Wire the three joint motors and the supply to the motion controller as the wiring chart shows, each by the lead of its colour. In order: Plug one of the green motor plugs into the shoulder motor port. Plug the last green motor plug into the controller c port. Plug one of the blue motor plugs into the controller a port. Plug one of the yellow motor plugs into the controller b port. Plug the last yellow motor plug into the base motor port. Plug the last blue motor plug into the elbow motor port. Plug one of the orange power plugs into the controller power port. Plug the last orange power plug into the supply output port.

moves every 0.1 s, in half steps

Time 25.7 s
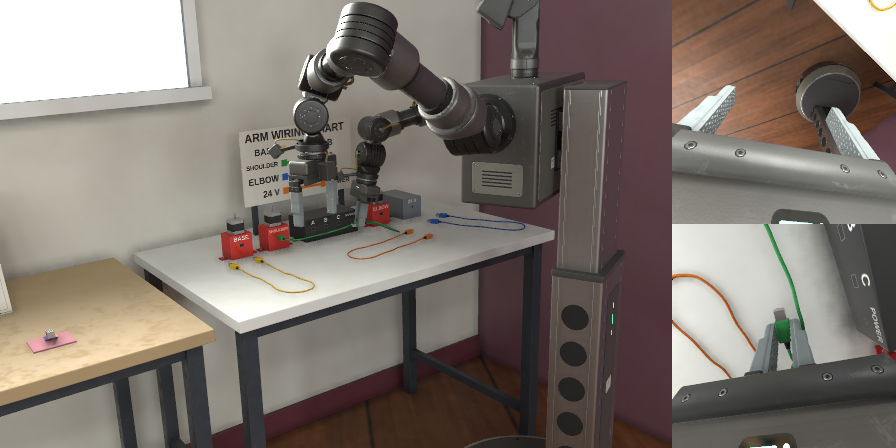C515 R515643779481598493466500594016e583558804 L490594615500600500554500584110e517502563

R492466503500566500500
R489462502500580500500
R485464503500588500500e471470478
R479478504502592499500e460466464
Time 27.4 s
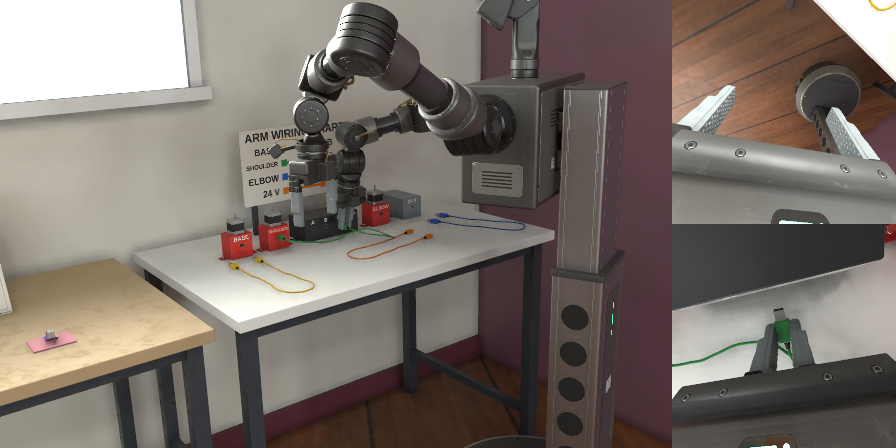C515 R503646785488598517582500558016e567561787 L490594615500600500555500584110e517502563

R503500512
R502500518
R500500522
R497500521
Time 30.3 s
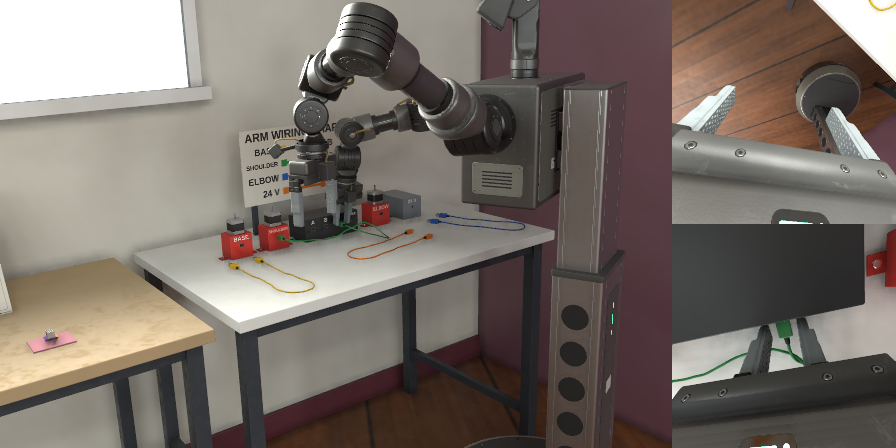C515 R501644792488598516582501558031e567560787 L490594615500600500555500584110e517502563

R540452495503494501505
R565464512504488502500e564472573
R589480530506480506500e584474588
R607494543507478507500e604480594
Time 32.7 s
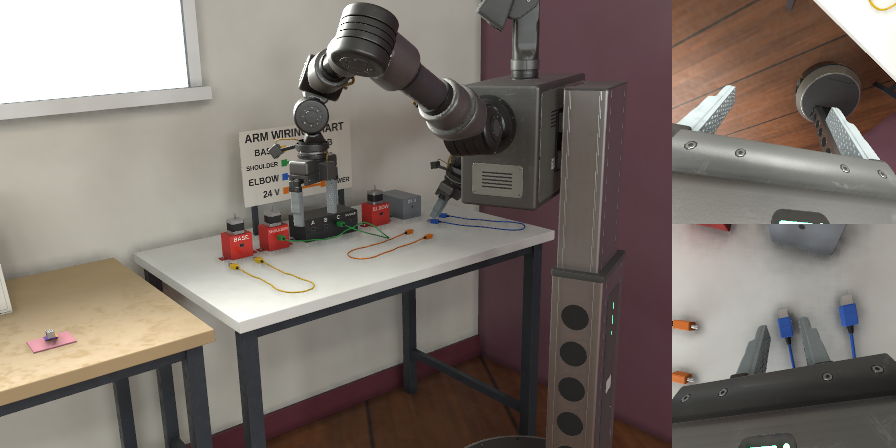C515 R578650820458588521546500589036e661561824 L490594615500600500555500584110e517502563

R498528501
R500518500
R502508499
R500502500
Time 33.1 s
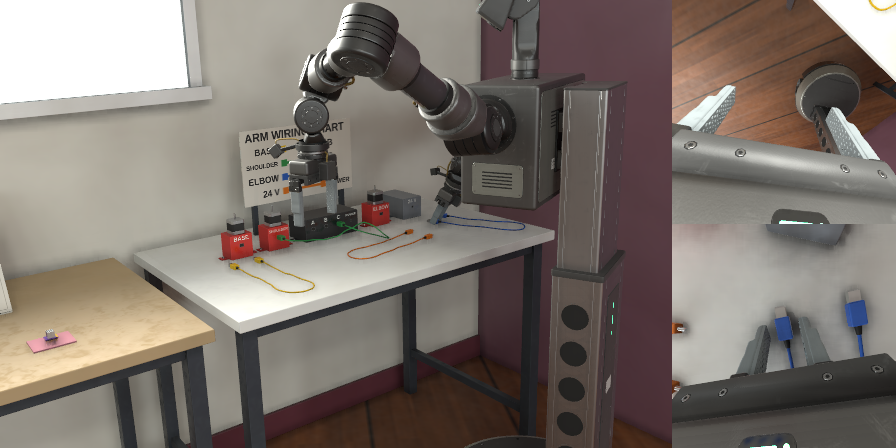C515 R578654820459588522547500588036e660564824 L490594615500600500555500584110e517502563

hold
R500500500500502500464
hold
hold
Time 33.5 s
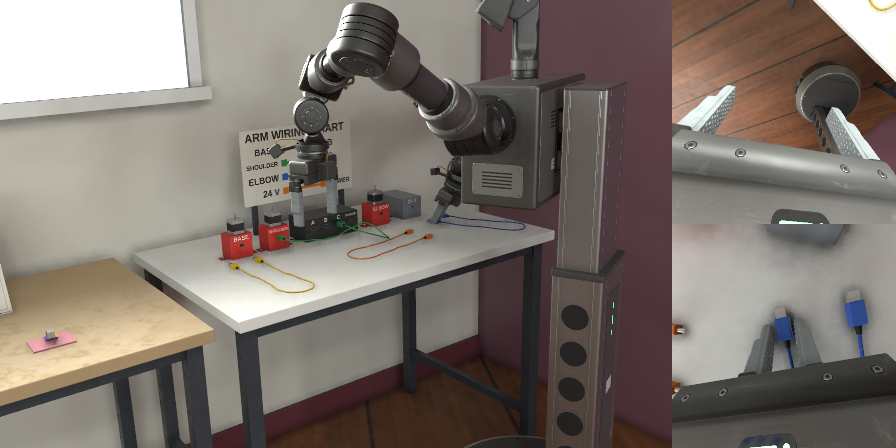C515 R578654820459588522548500588018e660564824 L490594615500600500555500584110e517502563

hold
hold
hold
R500496500
R500480500
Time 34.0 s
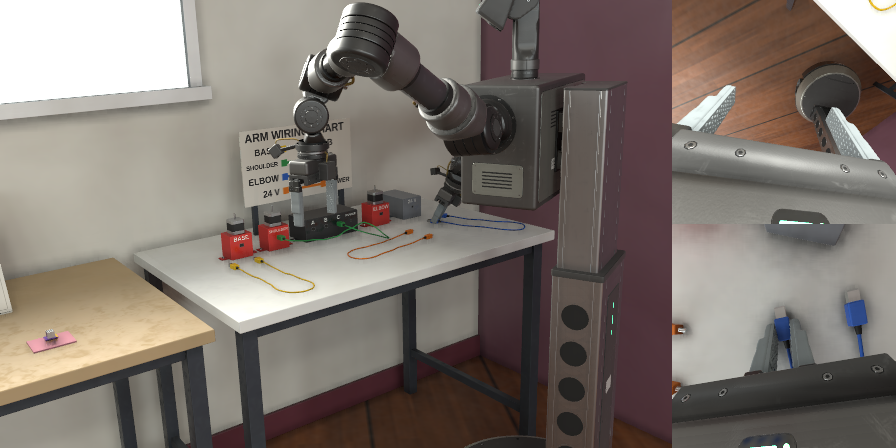C515 R578654820459588522547500588016e660564824 L490594615500600500555500584110e517502563

R500462500
R500454500e503474501
R502456499
R500474500
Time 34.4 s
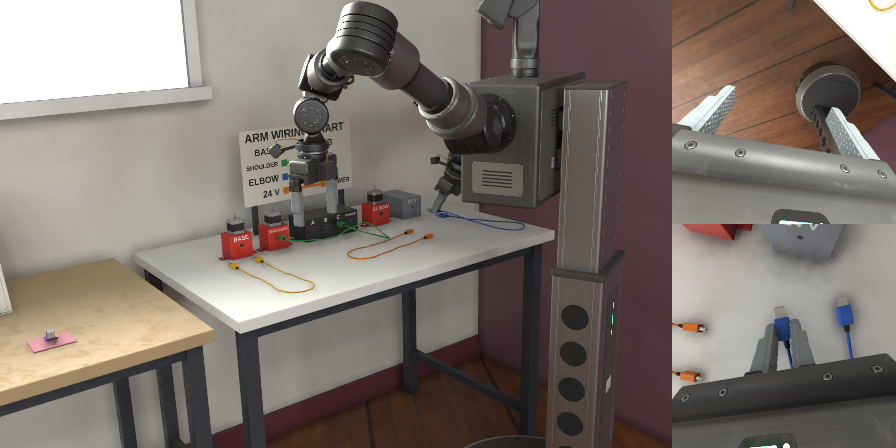C515 R578645820459588522547500588016e661559824 L490594615500600500554500584110e517502563

R501492502
hold
R500500500
R498500497
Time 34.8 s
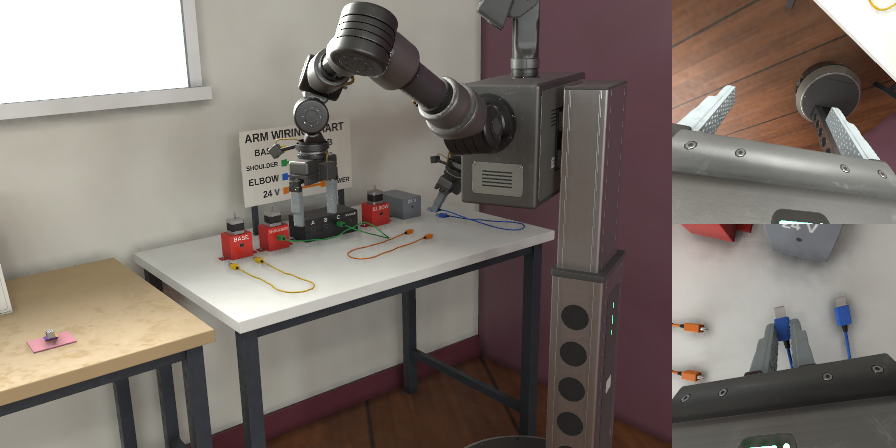C515 R578644821459588522548500588016e661559824 L490594615500600500554500584110e517502563

R486494490
R470488484500504500500
R446478468500508500500
R423470455502510499500
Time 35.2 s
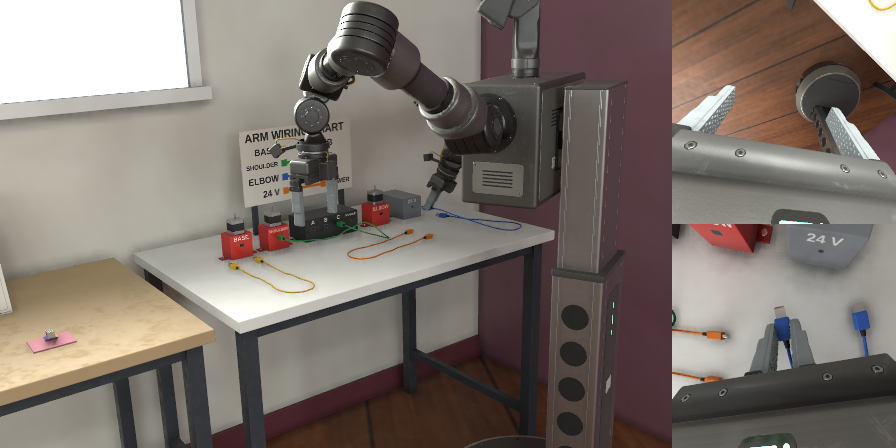C515 R569641815459588523551501586016e653559826 L490594615500600500554500584110e517502563

R407468446502512499500e357484500
R399470440500514500500e344480487
R394478436e347484474
R392488434502500499500e358490466
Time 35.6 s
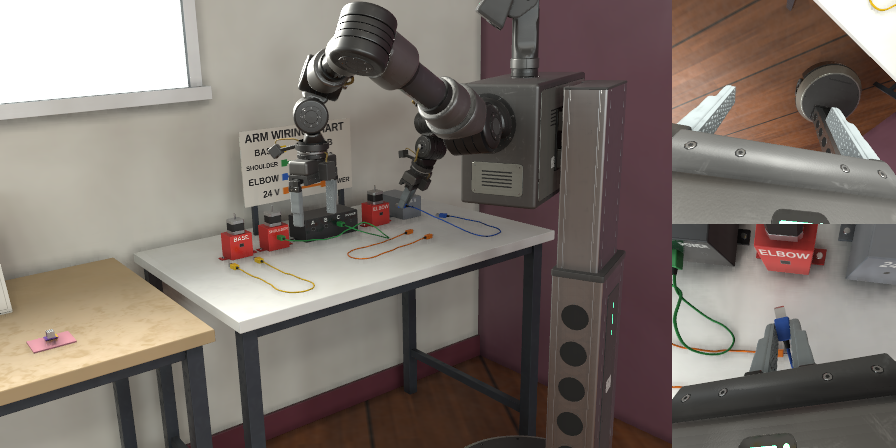C515 R547636802461588526556500583016e621555824 L490594615500600500554500584110e517502563

R392494434500492500500e376496459 Le500502500
R391498432500488500500e387500452
R391500432500490500500e392502444
R390498433
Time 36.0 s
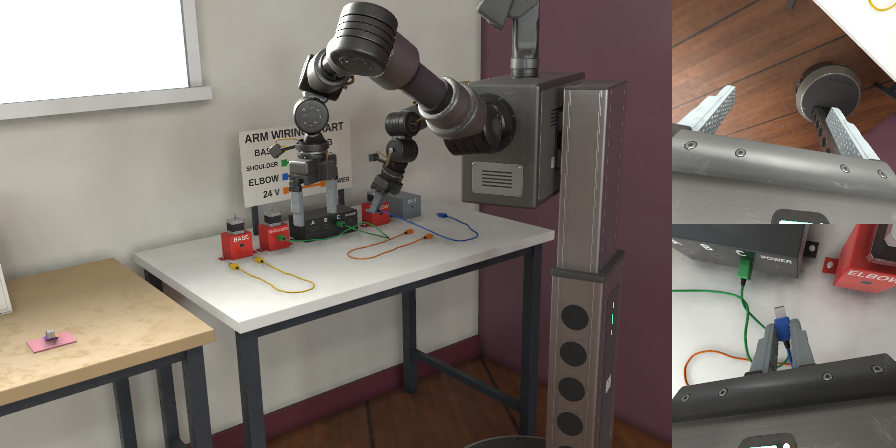C515 R524635788460589524551500586016e596555813 L490594615500600500555500584110e517502563

R390502433501502502500
R392504434501508502500
R395506437500516500500
R397508441500524500500e403508389
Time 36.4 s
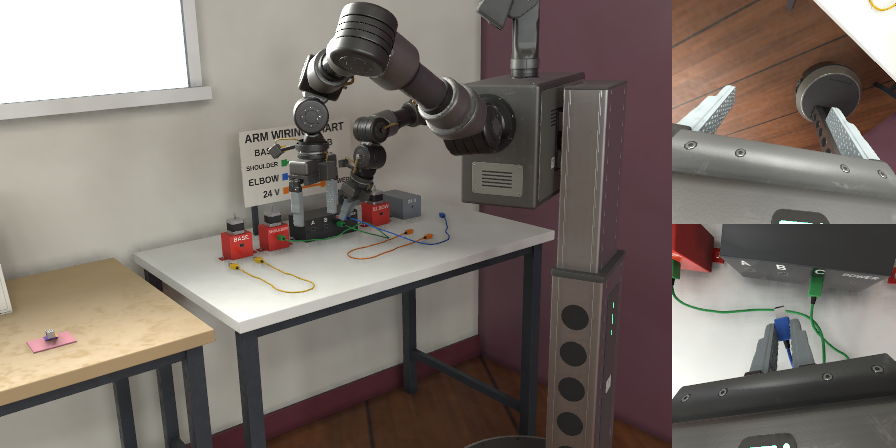C515 R500636774463589527558500581016e574557795 L490594615500600500554500584110e517502563

R408514450501530502500e415512384
R423522467501536502500e432518389
R449532491499536503500e454526411
R469538508501532502500
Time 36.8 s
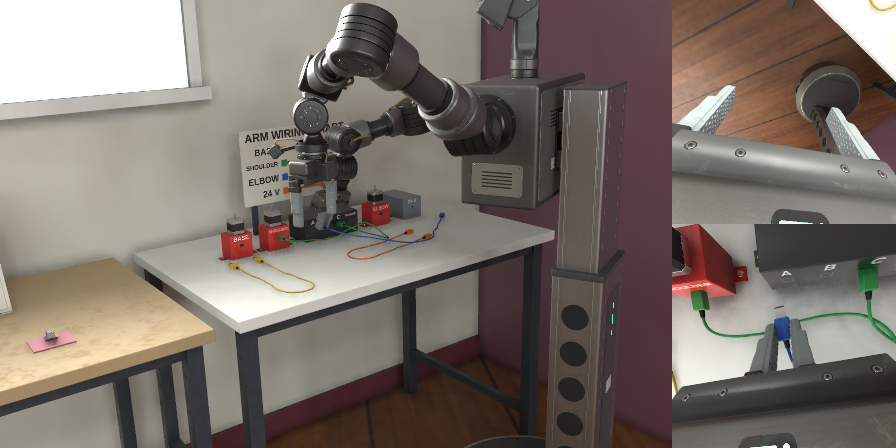C515 R486642768470589536577500564016e558561771 L490594614500600500555500584110e517502563

R487532516501522502500
R494522513501512502500
hold
R501504504
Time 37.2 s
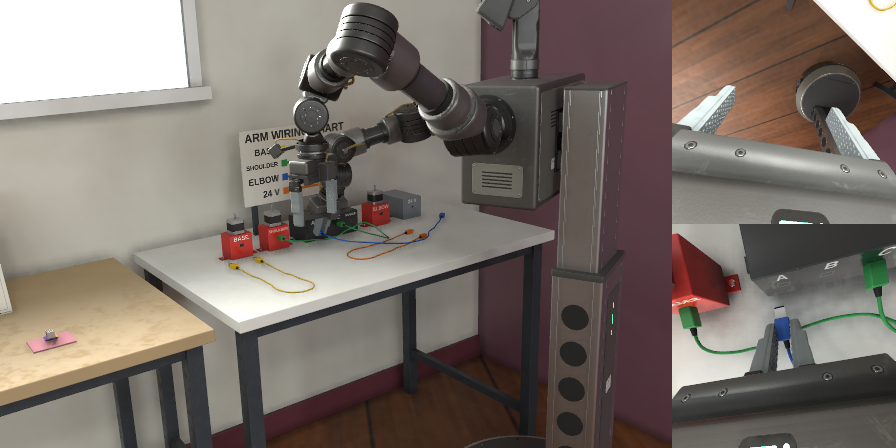C515 R484646770473588538581500558016e556564765 L490594615500600500555500584110e517502563

hold
hold
R502500506
R500500512
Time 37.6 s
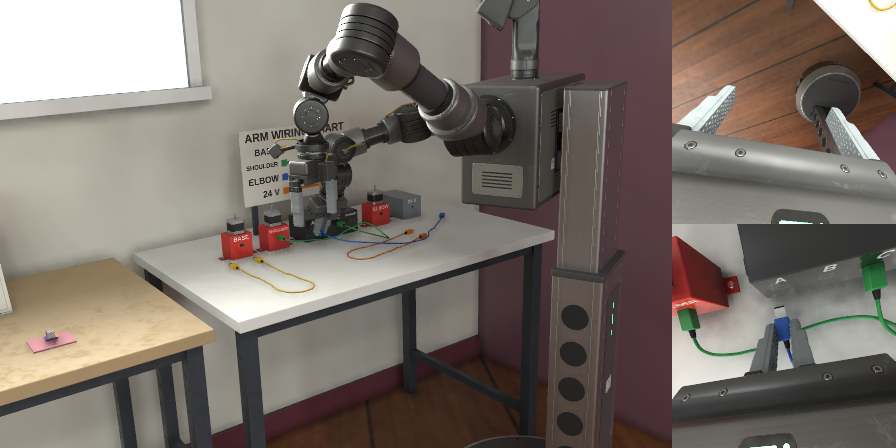C515 R484646771473588538581500558016e556565765 L490594615500600500555500584110e517502563

R499500517
R500500522
R497498521
R493498519
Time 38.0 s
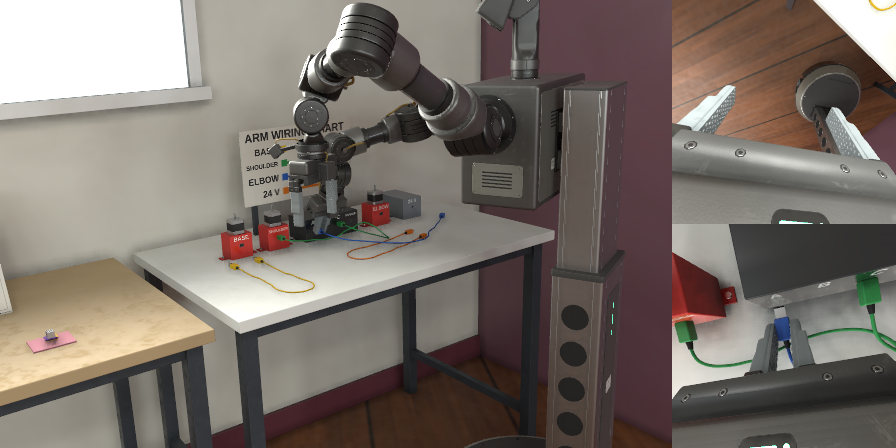C515 R484646775473588538581500558016e557565767 L490594615500600500555500584110e517502563

R491500515
R490500514e497510492
R488500515
R487498520
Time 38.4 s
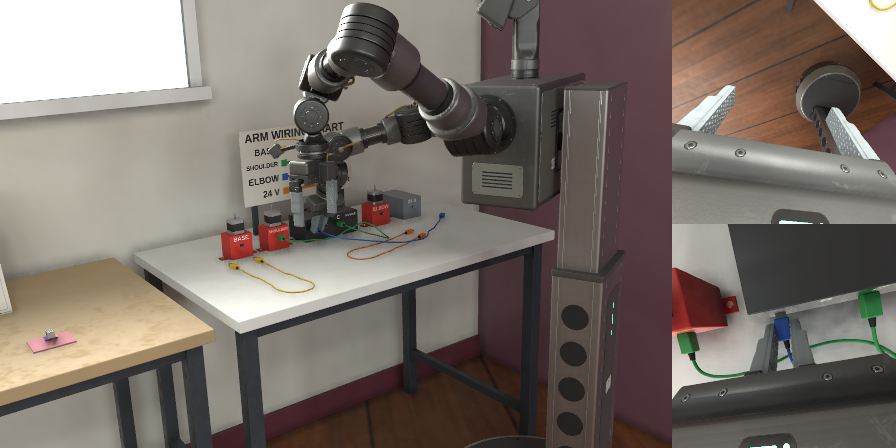C515 R482646778473589538581500558016e556566766 L490594614500600500554500584110e517502563

R487500520
R485500521
hold
R492500513
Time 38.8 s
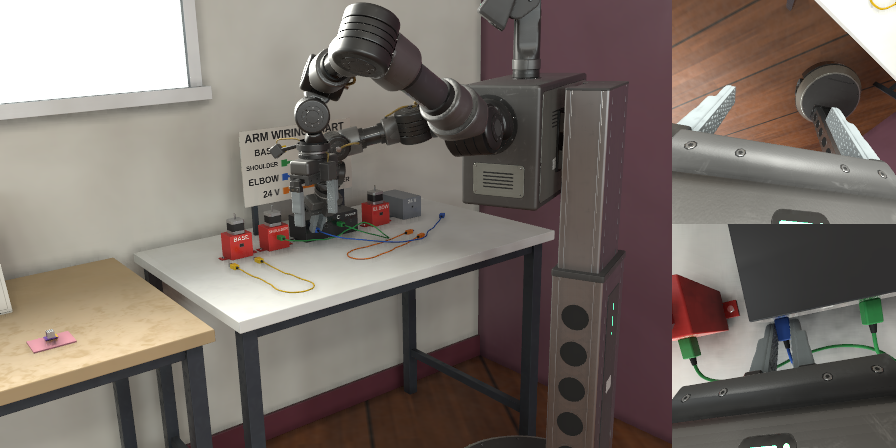C515 R481646779474589537581499558016e556566763 L491594614500600500554500584110e517502563

R498500504
R504500495
R506500494
hold
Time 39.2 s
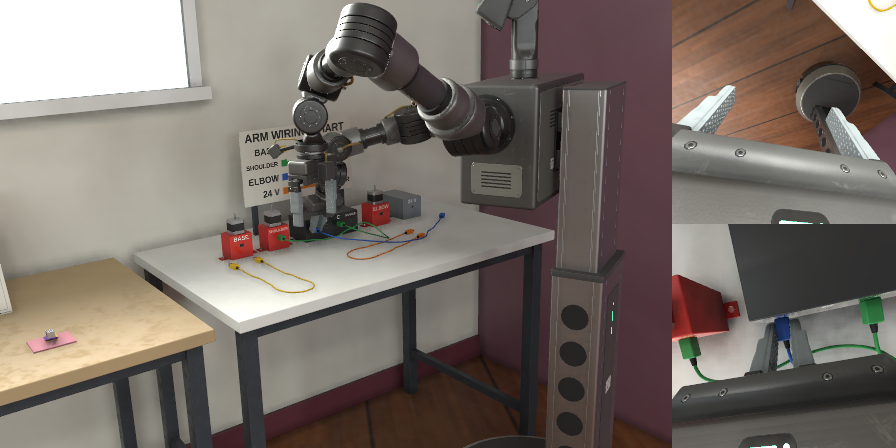C515 R481646779472588539581500558016e557566766 L490594615500600500555500584110e517502563

hold
R503498498
R502500499499500498515
hold
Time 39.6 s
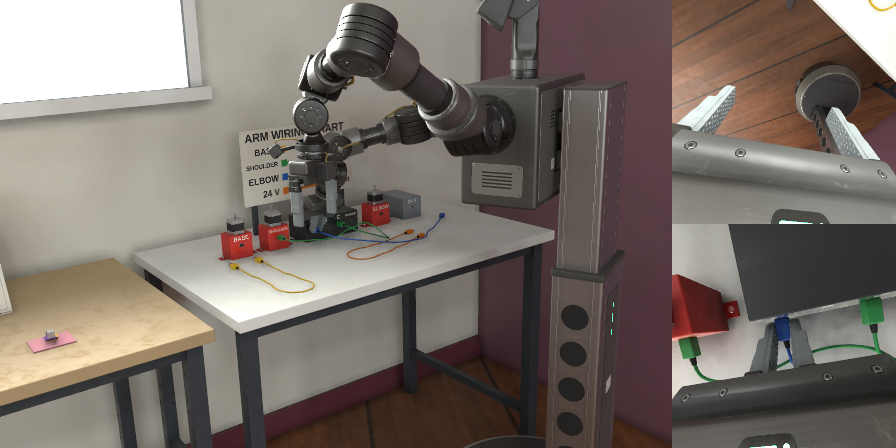C515 R481646779472588538581500558016e557566766 L490594615500600500555500584110e517502563

hold
hold
hold
R500498500
R502496499
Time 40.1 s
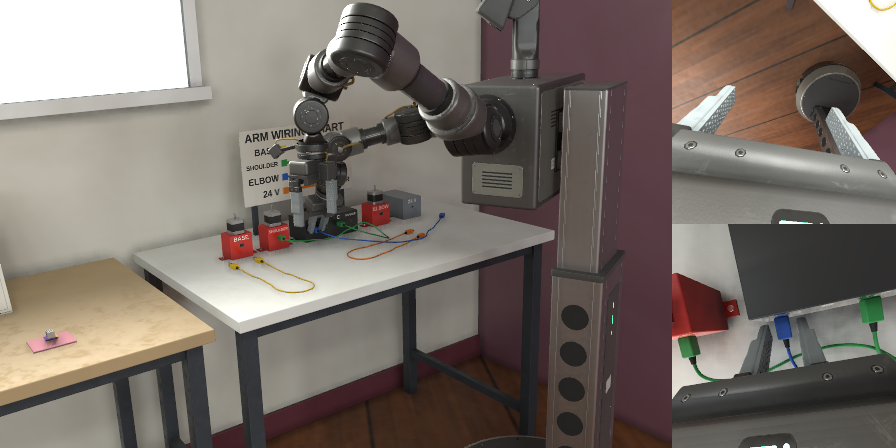C515 R481646779473588538581500558031e556566765 L490594615500600500555500584110e517502563

R504486495
R511472488500498500500
R525452472500486500500
R544442457500470500500
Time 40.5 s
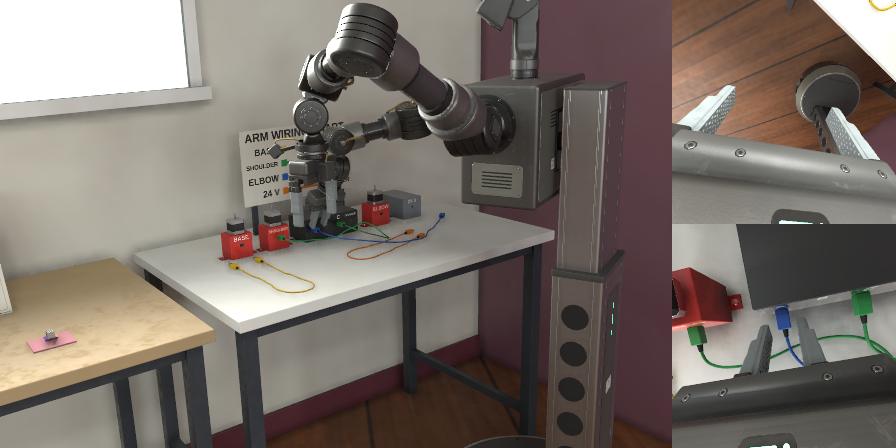C515 R484640775471588537579500562031e558562771 L490594614500600500555500584110e517502563

R561446443500450500500
R571460437499436498500
R560474446499444498500
R544484462499458498500e531484544
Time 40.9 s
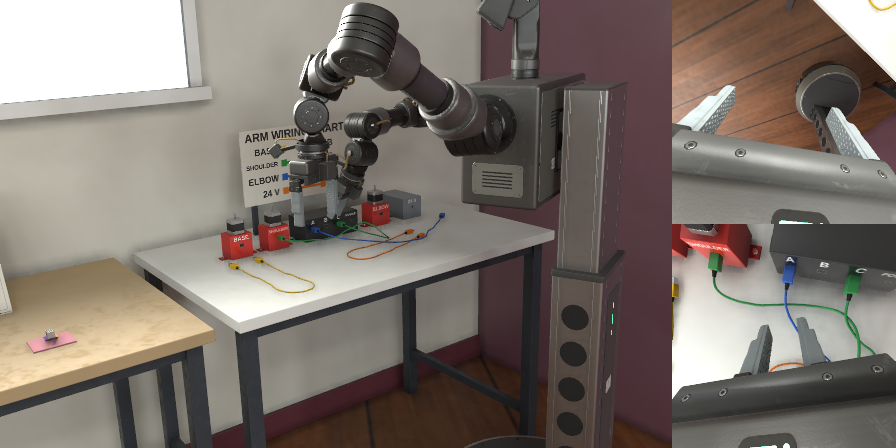C515 R497631764459588524549500587031e568558788 L490594615500600500555500584110e517503563

R524494477499476498500
hold
hold
hold
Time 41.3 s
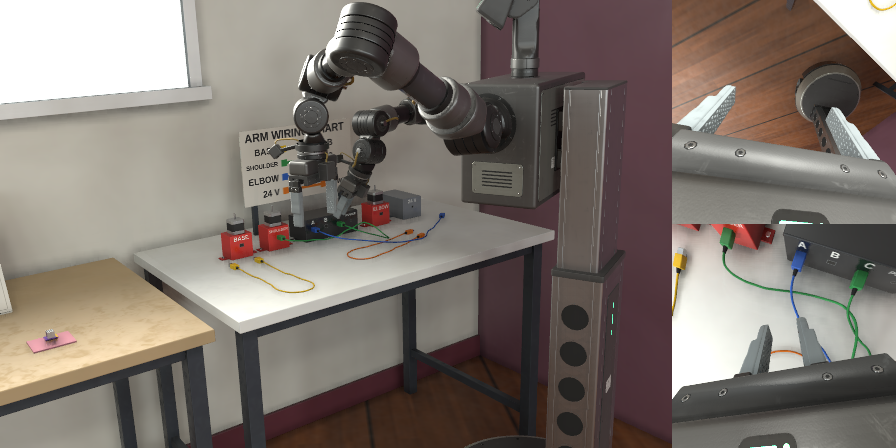C515 R500630761457588519540500592031e570556791 L490594615500600500554500584110e517502563

hold
B500500495
B500500484
B500500472
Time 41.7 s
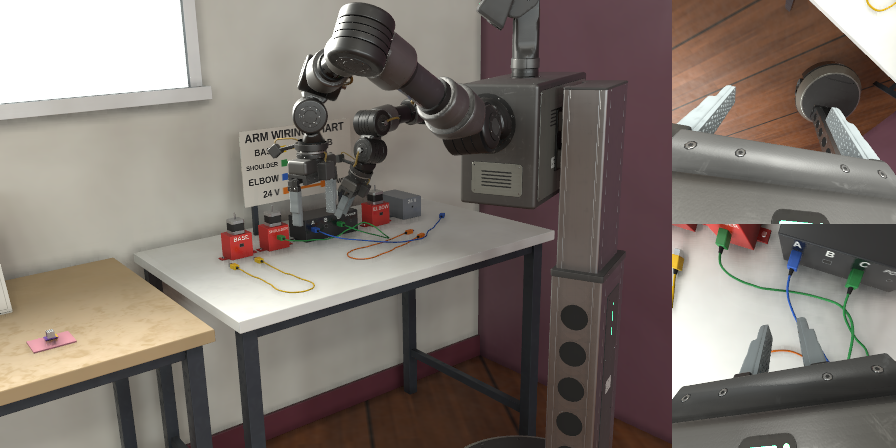C515 R502630763458588520542500591031e572556792 L489594617500600500556500583110e515502565

R502500503 L501498504 B500500461
B500500451
R502500503 L501498504 B500500441
B500500435
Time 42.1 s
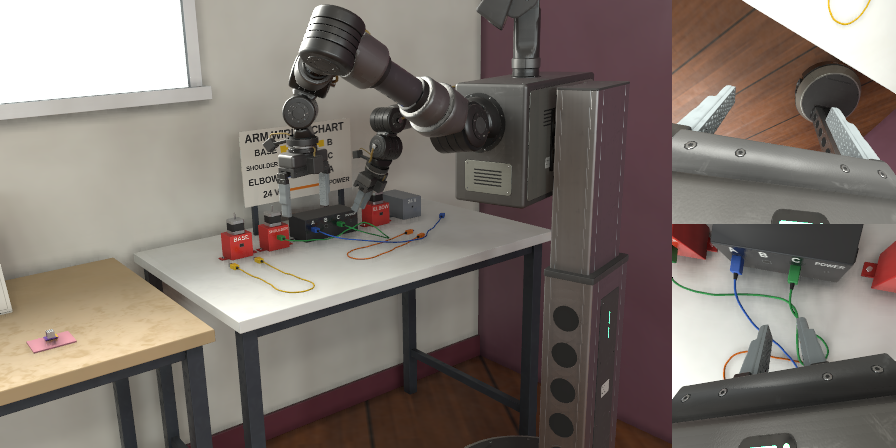C515 R517630780461588526554500584031e591556798 L483594637500600500567500574110e501502582

L501500502 B500500430
R503500501 L501500502 B500500426
B500500422
B500500423
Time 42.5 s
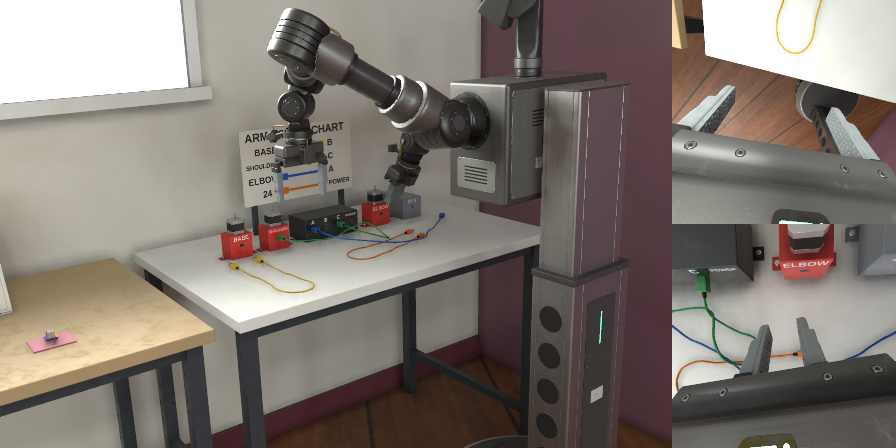C515 R541630798467588533570500572031e621556802 L480594665500600500580500559110e485502612

B500500424
B500500428
B500500433
B500500441
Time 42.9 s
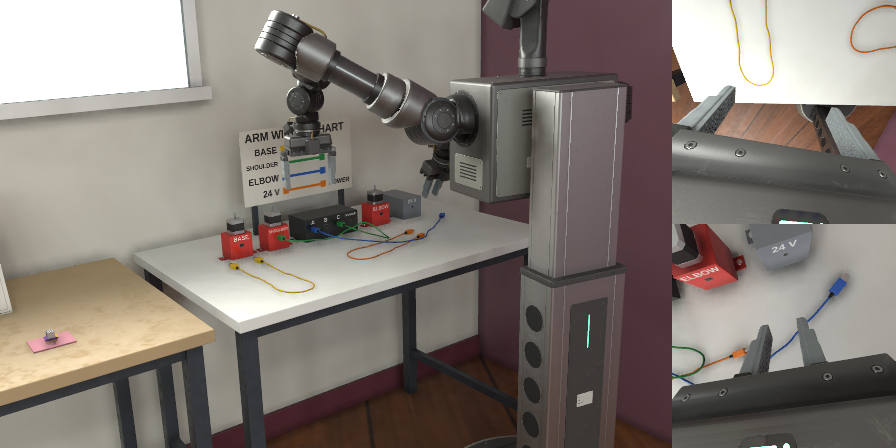C515 R576630815476588540585500552031e651556799 L484594701500600500593500538110e476502644

B500500450
B500500460
R497500499 L498500497 B500500471
B500500482
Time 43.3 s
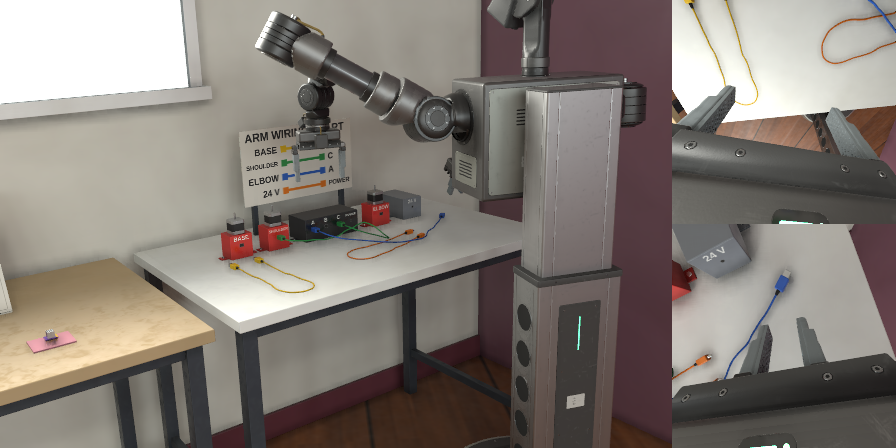C515 R595630820481588543591500541031e667556794 L490594718500600500597500525110e474502663

R496498498
R496498498 L498500497
hold
hold
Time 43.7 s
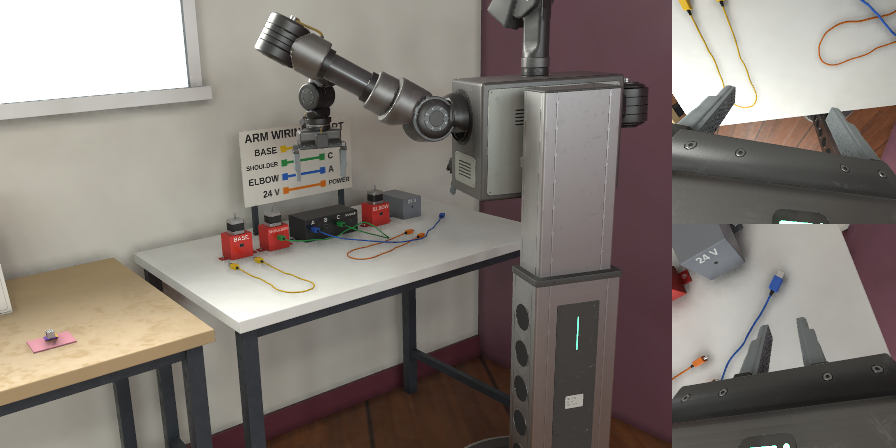C515 R596630820481588543592500540031e668556794 L490594719500600500597500524110e474502664

hold
R504498499500498500500 L500502500500500500483
R514494493499492498500 L491512504503498501500
R528486484496482498500 L477524508507494503460
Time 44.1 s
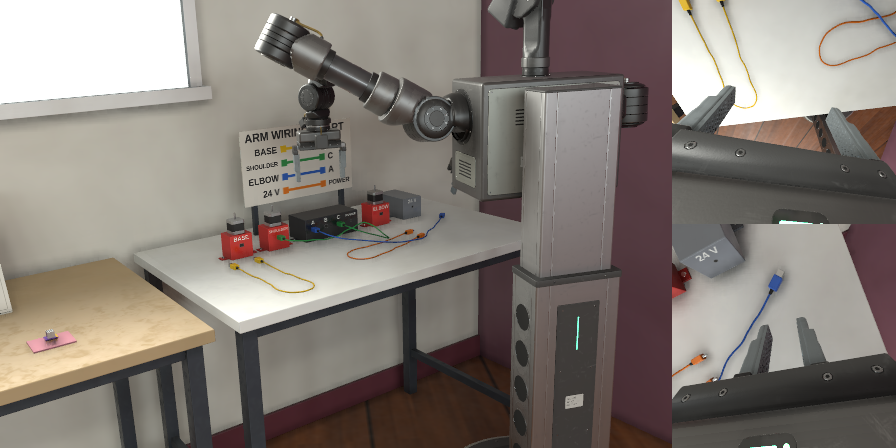C515 R598629819481589542591500542031e670556794 L489595720500600501597500525105e474503663

R552472473493466497500e578458509 L457546514512488504460
R577460461491452494505e608446504 L441566519518484505460e483536489
R595454452490444492500e624454496 L429580523522482507461e464590474
R606452447489440490500 L419586526524478511500e455624465
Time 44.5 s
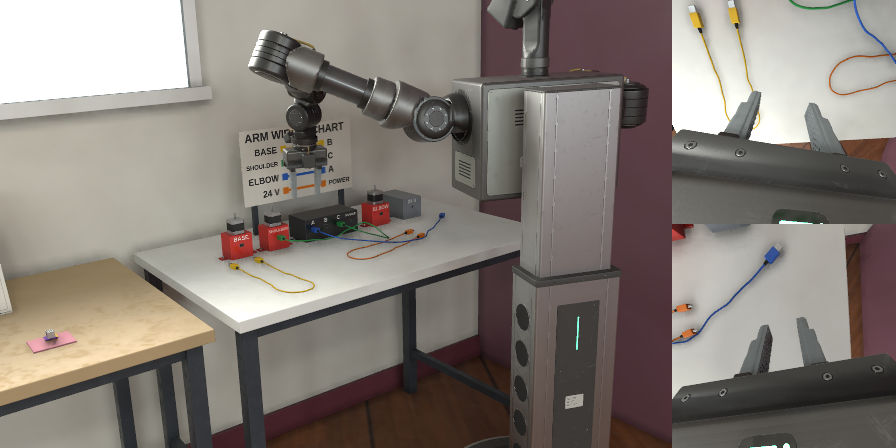C515 R612622811473591530573499569036e690547795 L477608724496599512594500535047e468516660

R610456445488444489500 L415592527524478511500
R611460444490450488500 L410594527523478514500
R615468446491458487500e597450463 L415590527523478514500
R620472446492464484500e597446458 L418588527523478514500
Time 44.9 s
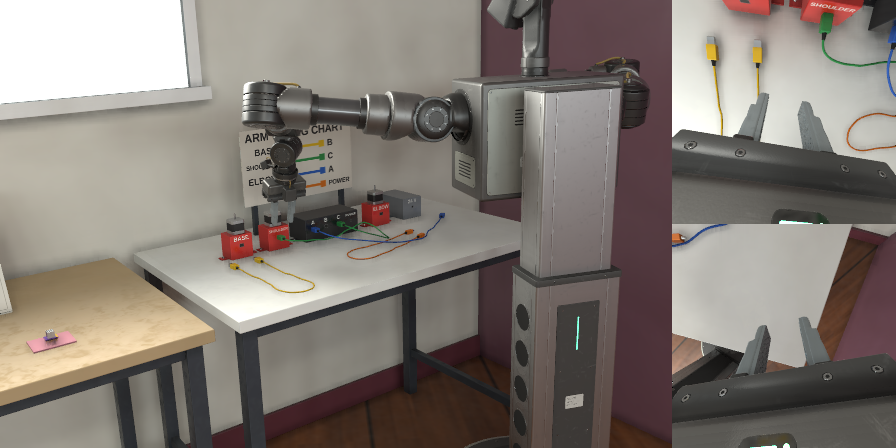C515 R636613800473595514543499590036e715539788 L459628729485595527587499550037e463539654

R621474445492468484500e588450452 L421582525521480515500
R620476446495468484500e587456446 L428576521519482514500
R613476450495470484500e578460444 L446556516513486513500
R602480455496474486500e567462445 L466534510508490509500
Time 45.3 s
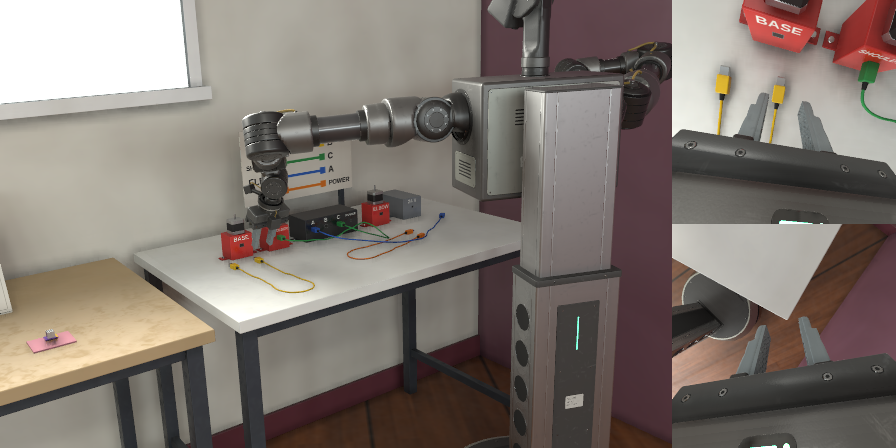C515 R661608788481598505520499598036e734529777 L444644734473590535580500560037e462556652

R576486467496482491500e547468455 L484514505
R551490479497488492500e528474470
R525496491e510484486 L501500502501500502500
hold
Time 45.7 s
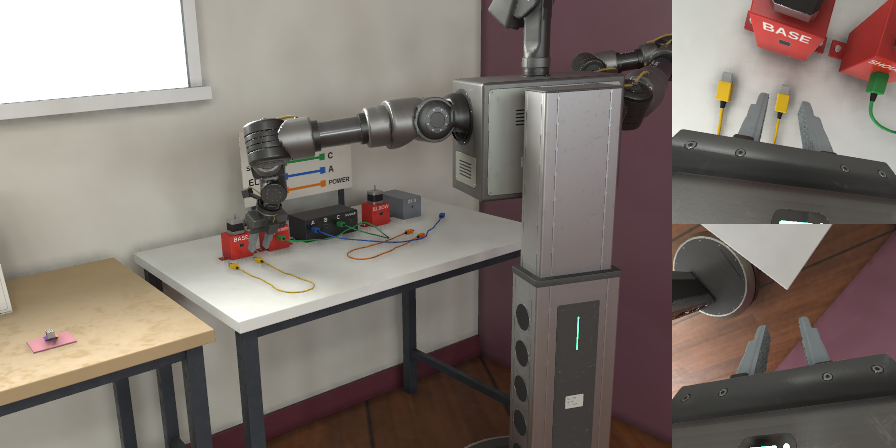C515 R673606783486599502511500599036e741524770 L442645734471588537578500562037e463558652

L498500501
hold
hold
hold
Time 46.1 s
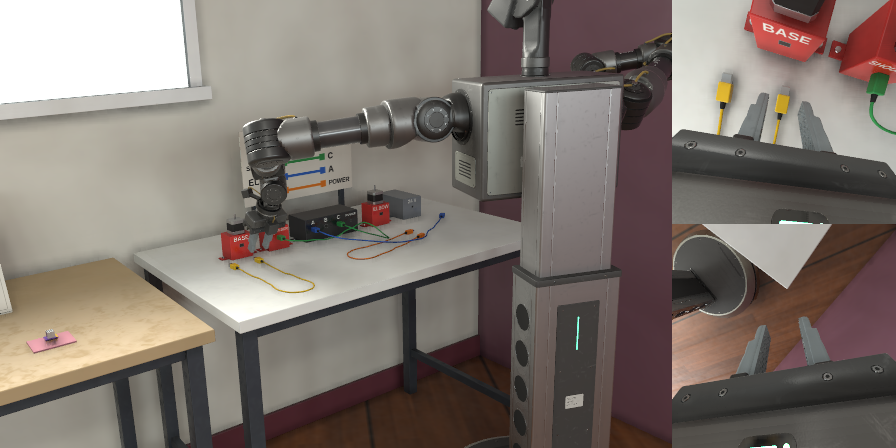C515 R673606783486599502511500599036e741524770 L442645734471588537578500562037e463558652

hold
R503498501 L501498502
hold
R500500500
hold
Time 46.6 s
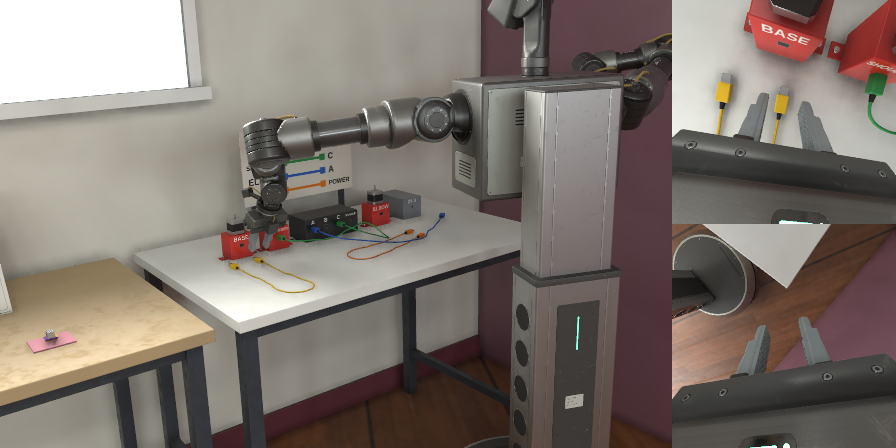C515 R673606783486599502511500599036e741524770 L442645735471588537578500562037e463558652

R500500500
L500506500
L502518499
L502528499500498500500
